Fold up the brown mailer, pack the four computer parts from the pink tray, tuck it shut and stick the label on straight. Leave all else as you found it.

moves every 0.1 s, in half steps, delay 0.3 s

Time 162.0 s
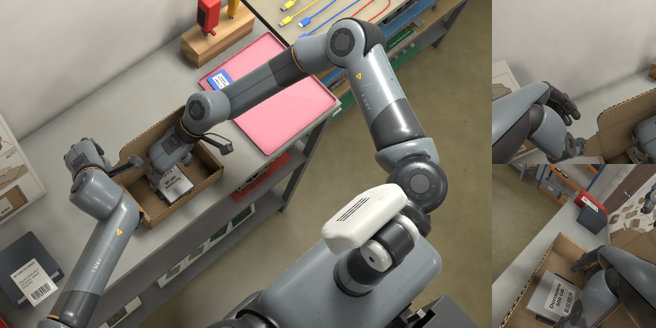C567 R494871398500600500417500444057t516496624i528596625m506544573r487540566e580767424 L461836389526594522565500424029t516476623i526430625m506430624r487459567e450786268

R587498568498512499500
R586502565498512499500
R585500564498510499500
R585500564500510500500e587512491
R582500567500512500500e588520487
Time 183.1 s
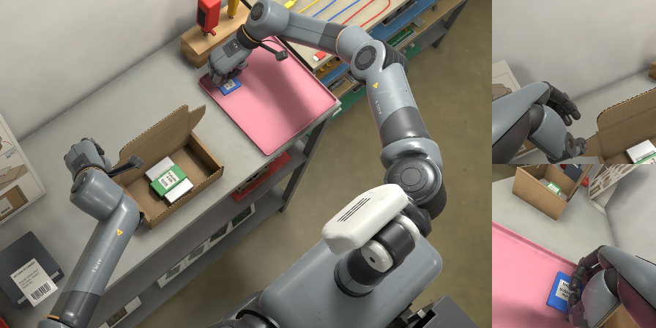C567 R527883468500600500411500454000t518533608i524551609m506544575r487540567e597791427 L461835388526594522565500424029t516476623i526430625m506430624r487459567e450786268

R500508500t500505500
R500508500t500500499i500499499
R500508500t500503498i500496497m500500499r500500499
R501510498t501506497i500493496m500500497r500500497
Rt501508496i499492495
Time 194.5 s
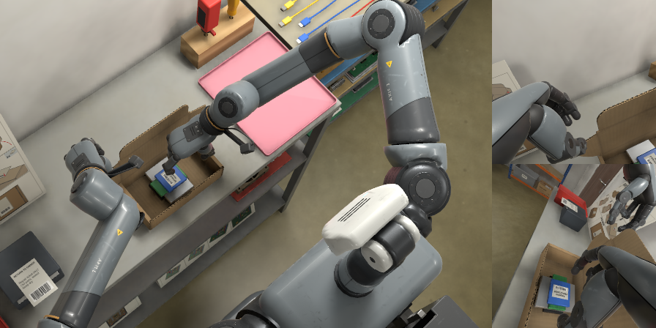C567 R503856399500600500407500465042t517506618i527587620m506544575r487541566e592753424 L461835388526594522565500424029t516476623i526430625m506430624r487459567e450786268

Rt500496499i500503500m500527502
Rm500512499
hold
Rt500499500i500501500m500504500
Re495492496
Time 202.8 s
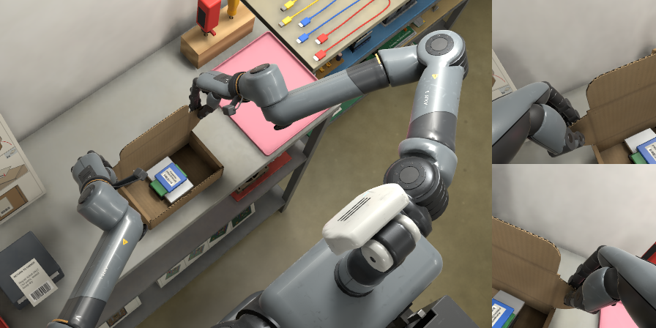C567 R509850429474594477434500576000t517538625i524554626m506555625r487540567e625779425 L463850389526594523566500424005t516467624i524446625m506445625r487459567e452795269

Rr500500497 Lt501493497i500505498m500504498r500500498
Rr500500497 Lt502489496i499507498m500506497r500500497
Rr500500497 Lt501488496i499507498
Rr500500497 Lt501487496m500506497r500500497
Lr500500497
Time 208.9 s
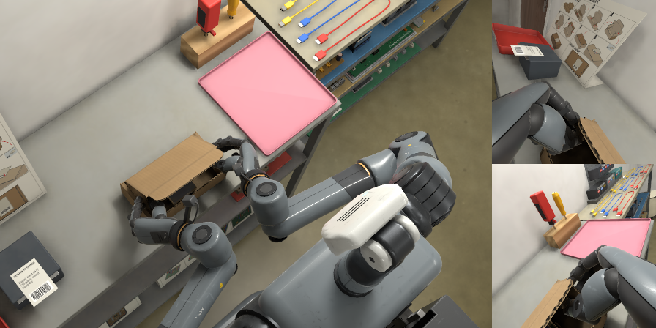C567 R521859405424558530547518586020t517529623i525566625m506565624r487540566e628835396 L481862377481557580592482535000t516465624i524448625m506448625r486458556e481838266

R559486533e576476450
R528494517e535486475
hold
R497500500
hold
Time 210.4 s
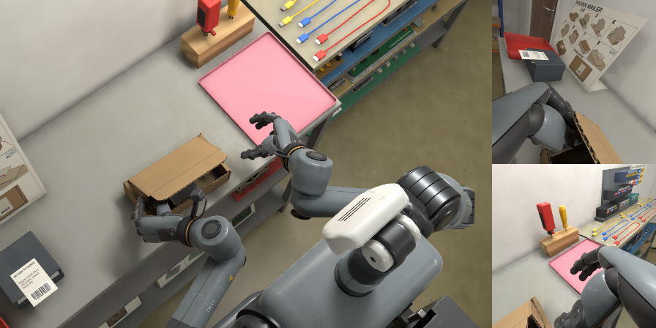C567 R540848411437576517532506595070t517504624i528591625m506590624r487540566e645841367 L482862377472558576590488542000t516464624i524449625m506448625r486458556e488843270

R498488511504476471500e467506543 L506502502496492505500
R496488510505476470500t500499500e471502554
R494488510502478470500e468498557
R491490508502478470500
R486490509501474474500
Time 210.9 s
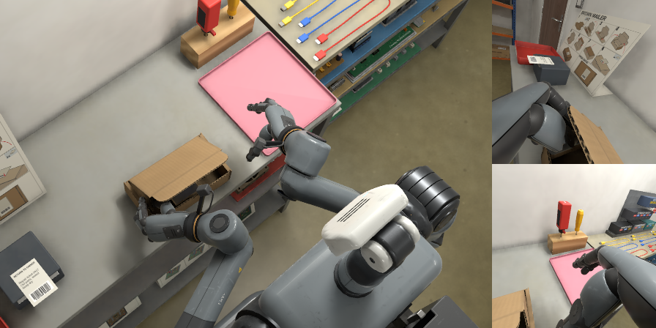C567 R541844414459591507510497599096t517488622i529606623m506607625r487540566e632848364 L482862377463560571586494550000t516464624i524449625m506448625r486458556e495847273

R482490511499468483500
R477492511495466488500
R471494509495466488500 Lt502489496m500506496
R467496508495466488500
R465496507495464488500
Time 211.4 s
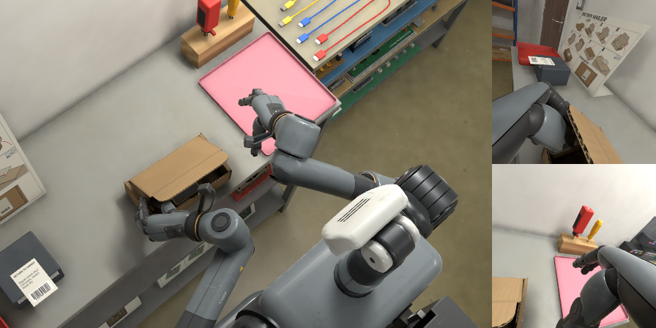C567 R538842417481598501484496599096t517487622i529606623m506607625r487540566e624846377 L483862377462560571586495551000t516464624i524449625m506448625r486458556e495847274

R465496507496464489500
R466498505496466489500
R466498505495466488500
R465496507495466488500
R465496507496466489500
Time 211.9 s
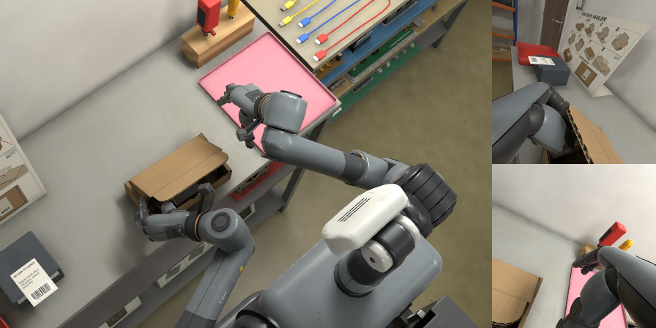C567 R531841418493600493456503590096t517487622i529606623m506607625r487540566e617844387 L483862377462560571586495551000t516464623i524449625m506448624r486458556e495847274

R465498507496466489500
R465498507495466488500e468474536
R465498507494466489500e473466543
R465498507494466489500e473468540
R466498505496466489500
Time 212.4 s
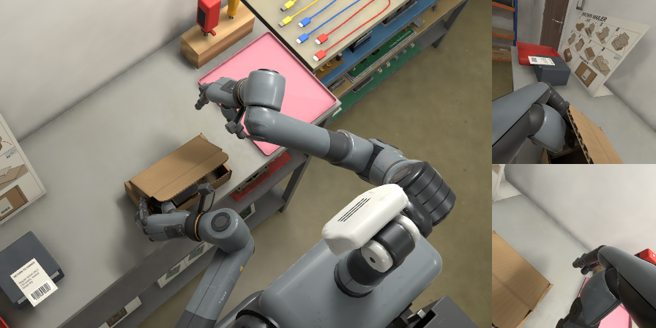C567 R521840420510599489428515568096t517487622i529606623m506607625r487540566e607839396 L483862377462560571586495551000t516464623i524449625m506448624r486458556e495847274

R465498504496466489500
R465498504495464488500
R466500502495464488500
R467502501496466489500
R461514495496472486500
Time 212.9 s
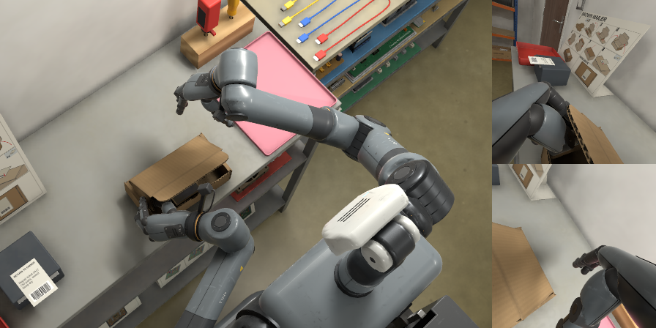C567 R512839421525596490413527541096t517487622i529606623m506607625r487540566e598831406 L483862377462560571586495551000t516464623i524449625m506448624r486458556e495847274

R451532486496480480500
R442550475494490476500
R441566464495498472500
R455566463498500469500
R478554470498500466500
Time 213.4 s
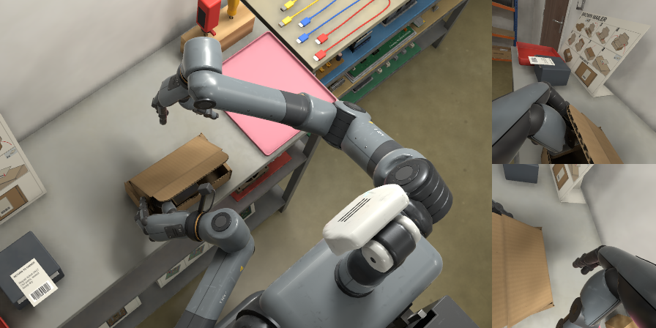C567 R502843420541591495410541513096t517487622i529606623m506607625r487540566e585823409 L483862377462560571586495551000t516464623i524449625m506448624r486458556e495847274

R497540479497500476500
R507536483
R516536485500500506500
R520534486503500518500
R516524490503500518500
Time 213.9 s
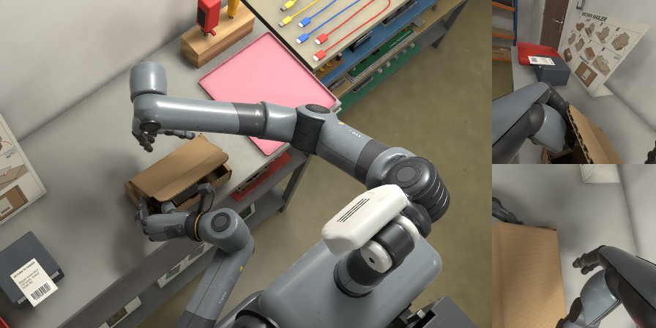C567 R493857412565576492425565510096t517487622i529606623m506607625r487540566e567819403 L483862377462560571586494551000t516464623i524449625m506449624r486458556e495847274

R507510495
hold
R498502499
hold
Lt501494499i500504499m500503499
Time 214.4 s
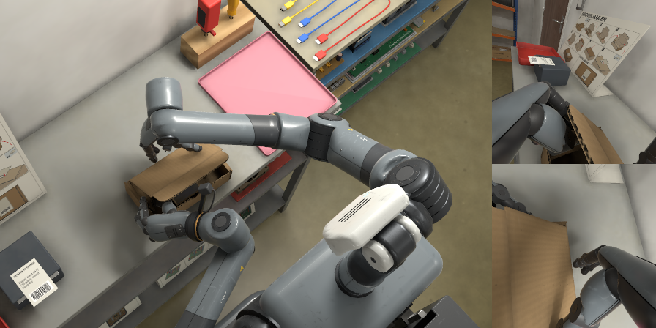C567 R497864409557582493419558511096t517487622i529606623m506607625r487540566e576826403 L483862377462560571586495551000t516464623i524449625m506449624r486458556e495847274

Lt500499500i500499500m500500501
Lt500501500m500499500
Lt500502500i500498500m500498500
Lt500502499m500498499
Lt500503499i500496500m500497499
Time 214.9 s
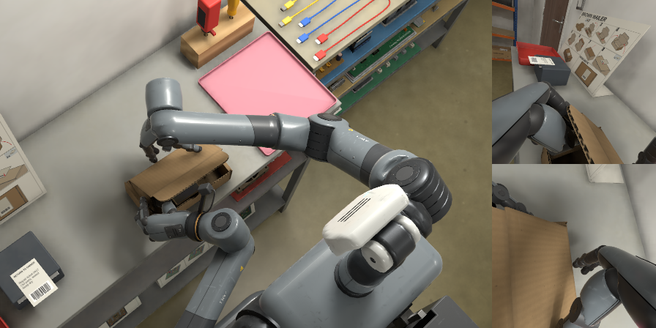C567 R497865409557582493419558511096t517487622i529606623m506607625r487540566e576826403 L483862377462560571586495551000t516464623i524449625m506448625r486458556e495847274

Lt500508500i501488501m500489500r500501504
Lt500510501i501486500m500486501r500502506
Lt500507501r500503507
Lt500502500r500501506
Rt501500500 Lr500500504
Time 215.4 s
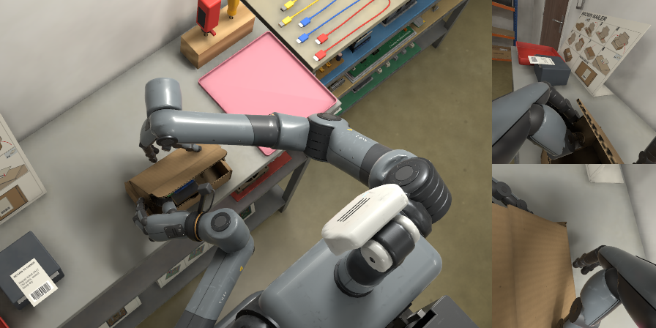C567 R496864409558581493419558510096t517487622i529606623m506607625r487540566e576826403 L483863377462560571586495551009t516469623i524443625m506443624r487458557e495847274

Lr500499503
hold
Lr500500501
hold
hold
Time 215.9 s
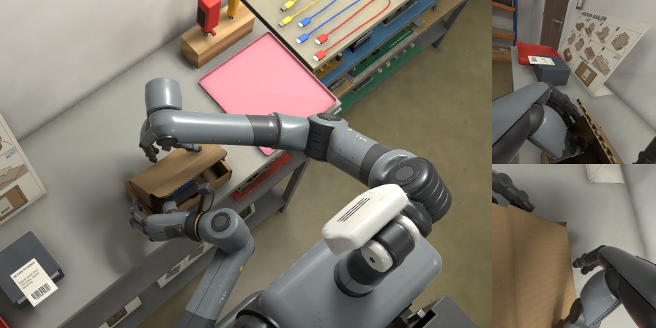C567 R496864409558581493419558510096t517487622i529606623m506607625r487540566e576826403 L483862377462560571586495551026t516475623i525432625m506432625r487460566e495847274

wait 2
Rt501501500 L512482489497504497500e520506486
L535452472494510495500e552514468
L546438460490514499500e563516462
L539444462488516511500e553510464
L531454468484520521500e536504468
L525460474483520525500e512496471
L524464476483520525500e498492475
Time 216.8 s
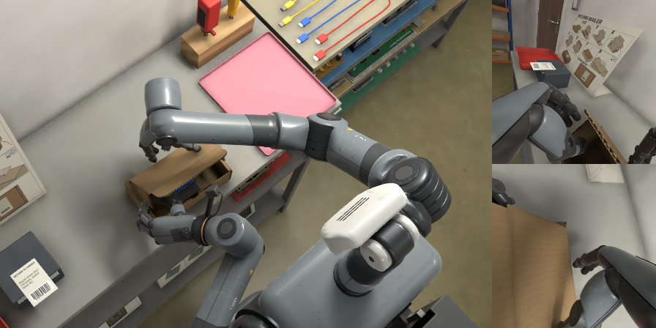C567 R496865409558581493419558510096t517487621i529606623m506607625r487540566e576826403 L488854372468564570589495545026t516475623i525432625m506432625r487460567e503849268

R500500500 L524466479483520525500e500494476
Rt501501500 L525470487483522525500e497496482
Rt501502500 L521478497485522527500
Rt501503500 L519486509485522527500
Rt501504501 L517490517485522524500
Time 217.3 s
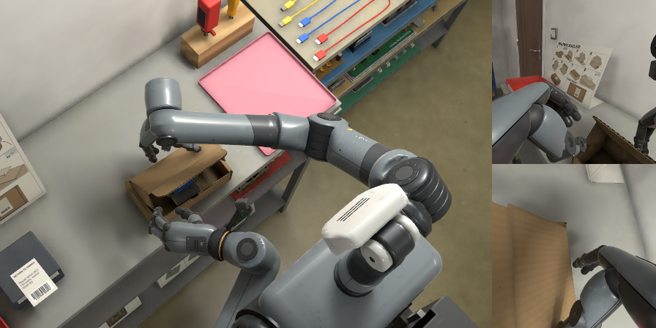C567 R496864409558581493419558510096t517487622i529606623m506607625r487540566e576825403 L495844364466567566594520527026t516475623i525432625m506432625r487460567e507849261

L517492520485522524500
L518492521485522524500
L518492521485522524500
L519492524485524524500
L519494524485524524500e467492519
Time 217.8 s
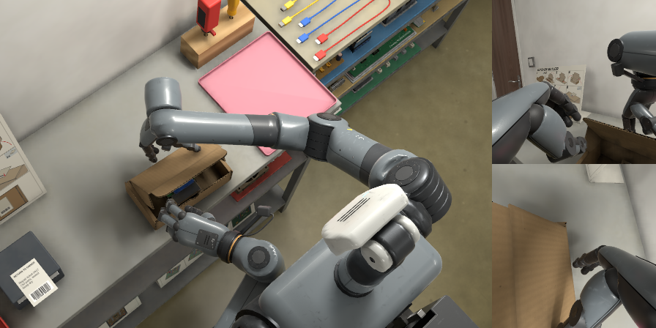C567 R496864409558581493419558510096t517489621i529606623m506607625r487540566e575825403 L501839366463569563589545503026t516475623i525432625m506432625r487460567e502847262

Rt502502500 L518494521485522524500e469492520
L518492521485522524500e472492520
L517492523485522524500
L517492523485522524500
L518492521483524525500
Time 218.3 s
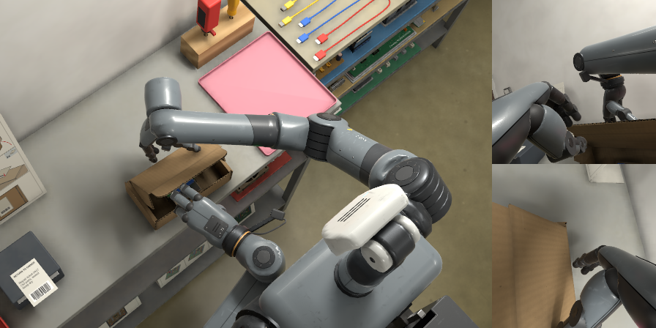C567 R496864409558581493419558510096t517489622i529606623m506607625r487540566e575825403 L506837372460569560575563478026t516475623i525432625m506432625r487460567e494846267

L520494523485524524500
L518494521485522524500
L514494518487516518500
L506496508493508508500
hold
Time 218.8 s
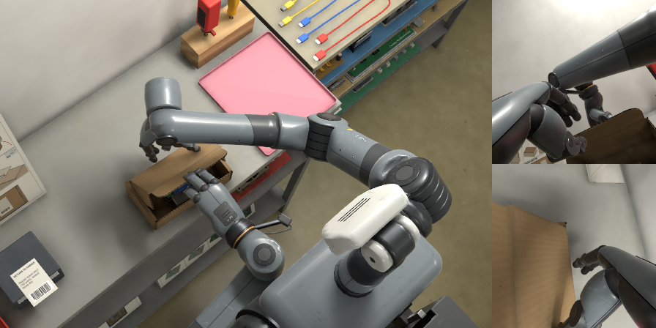C567 R496864409558581493419558510096t517490621i529606623m506607625r487540566e575825403 L511835379457568559551572454026t516475623i525432625m506432625r487460567e488843272

hold
hold
hold
hold
hold
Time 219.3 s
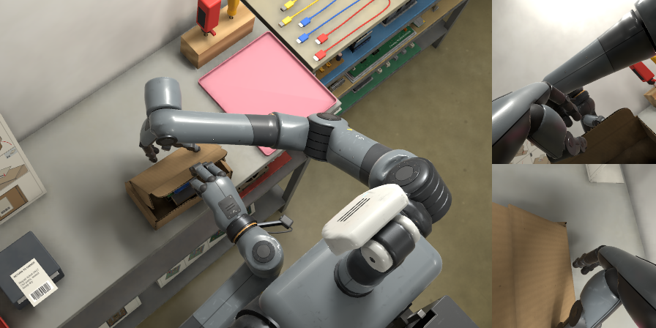C567 R496864409558581493419558510096t517490621i529606623m506607625r487540566e575825403 L512835381455568558542573446026t516475623i525432625m506432625r487460567e486843274

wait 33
Rt501502501
hold
hold
hold
hold
hold
hold
hold
hold
hold
hold
hold
hold
hold
hold
Rt500501500
hold
hold
hold
hold
Rt501501500
hold
hold
hold
hold
hold
hold
hold
hold
hold
hold
hold
hold
hold
hold
hold
hold
hold
hold
hold
Rt502501500
hold
hold
hold
Rt501501501
hold
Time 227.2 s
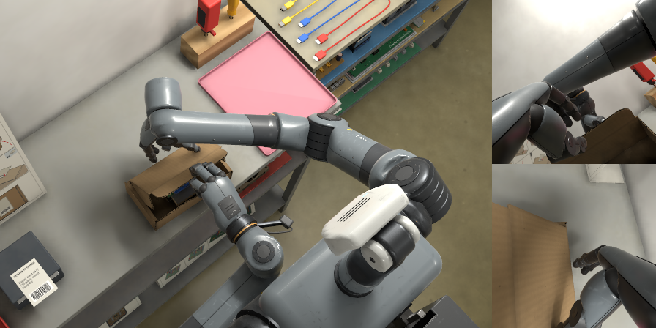C567 R496864409558581493419558510096t518491621i529606623m506607625r487540566e575826403 L512835381455568558542573446026t516475623i525432625m506432625r487460567e486843274

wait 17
Rt500501500
hold
hold
hold
hold
hold
hold
hold
hold
hold
hold
hold
hold
Rt501501500
hold
hold
hold
hold
hold
hold
hold
hold
hold
L491514508503502503500i500502499m500501499
L481528518506500505500t501496500i500504499m500503499e482488500
L475534523506500505500t500498500i500502500m500503500e482488503
L477532520506500505500t501498500i500501500m500501500e486492501
